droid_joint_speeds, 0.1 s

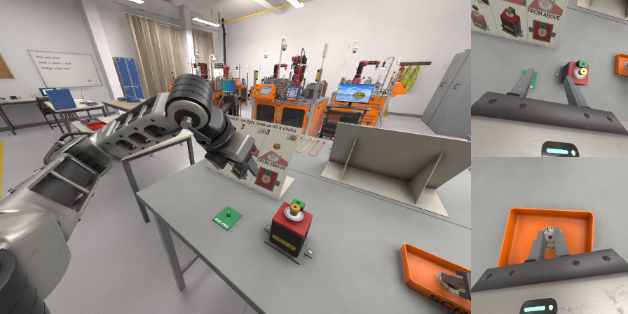R joints 31 59 -38 105 -134 56 28, 536 -314 874, 65 10 -75, 15 -99 0, 18. L joints 82 59 -54 133 -107 95 57, 424 194 1100, 61 -12 -79, -19 -98 0, 60. Torso joints 399. Base. Camera 120 45 1301, 77 43 -47, 49 -87 0

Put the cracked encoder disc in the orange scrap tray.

[0.01, 0.01, 0.01, -0.01, 0.02, 0.00, -0.01, 0.71, 0.00, 0.00, 0.00, 0.00, 0.00, 0.00, 0.00, 0.45, 0.000, 0.000, 0.000, 0.00]
